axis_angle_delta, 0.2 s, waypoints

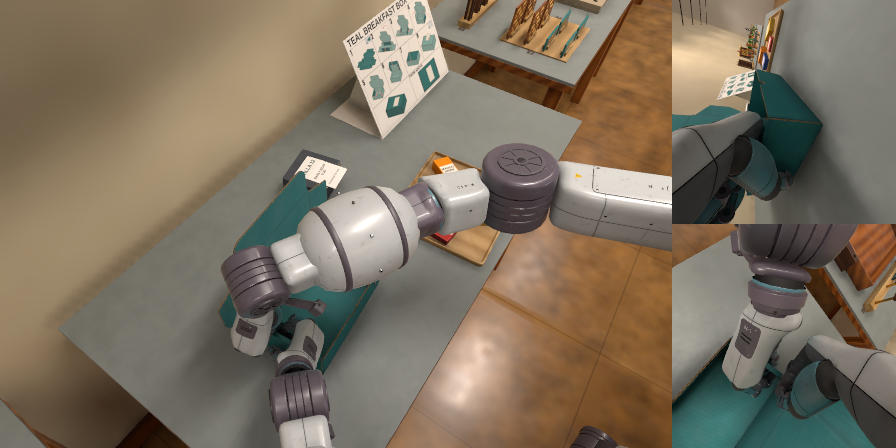R 756 303 109, 38 -57 -73, -9 76 -65, 0, tips 21 52 153, 30 65 155, 6 62 153. L 729 317 28, 65 16 -74, -24 97 0, 3, tips 22 -47 152, 29 -71 153, 6 -71 153. Base. Camera 375 533 942, 42 -45 -79, -73 -68 1

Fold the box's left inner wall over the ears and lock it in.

right position: 0.4 0.3 -0.5; rotation: 0.24 -0.11 0.97 2.1; thumb: 0.0 0.0 -0.1; index: 0.0 -0.2 0.0; middle: 0.0 0.1 0.1
left position: 0.0 0.0 -0.2; rotation: -0.31 0.95 0.05 0.2; gripper: 0.0; thumb: 0.1 -2.7 -1.2; index: 0.0 1.7 -0.7; middle: 0.1 0.9 -0.3
base: 0.0 0.0 0.0
